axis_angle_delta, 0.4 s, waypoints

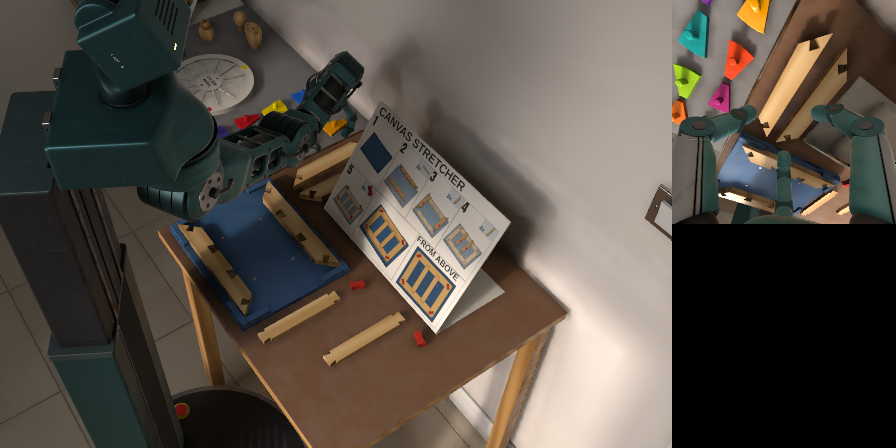R 332 537 126, -1 -1 -100, 53 -85 0, 73, tips 0 -45 153, 39 22 152, -39 22 152. Base. Camera 244 -859 1457, 5 64 -76, 100 -8 0

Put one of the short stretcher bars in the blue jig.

position: 0.0 -0.1 -9.6; rotation: 0.67 -0.74 0.00 0.8; gripper: 7.3; thumb: 0.0 0.0 0.0; index: 0.0 0.0 0.0; middle: 0.0 0.0 0.0
base: 0.0 0.0 0.0
